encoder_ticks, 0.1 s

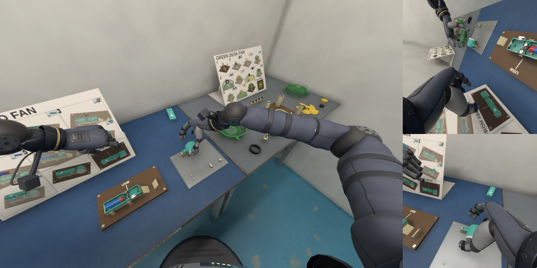R joints 78 37 -82 111 75 -48 54, 480 36 98, -27 44 -86, 85 52 0, 66, tips 15 7 124, 24 87 125, 6 87 125, -10 41 66, -21 39 59. L joints 62 94 -60 129 96 -45 -44, 439 319 124, 43 16 -89, -35 94 0, 29, tips 15 -16 124, 15 -77 125, 6 -44 74, -10 -40 66, -22 -39 59. Torso joints 591. Base. Camera 131 -3 504, 70 -3 -72, -4 -100 0
2934,2464,1120,3306,2896,1500,2667,66,15,7,124,24,87,125,6,87,125,-10,41,66,-21,39,59,2749,3120,1367,3519,3135,1531,1545,29,15,-16,124,15,-77,125,6,-44,74,-10,-40,66,-22,-39,59,591,0,0,2048

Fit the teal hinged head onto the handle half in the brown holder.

2941,2492,1117,3243,2991,1519,2541,65,15,6,124,24,87,125,6,87,125,-10,41,66,-21,39,59,2750,3120,1368,3519,3138,1529,1544,29,15,-16,124,15,-76,125,7,-44,74,-10,-40,66,-21,-39,59,590,0,0,2048
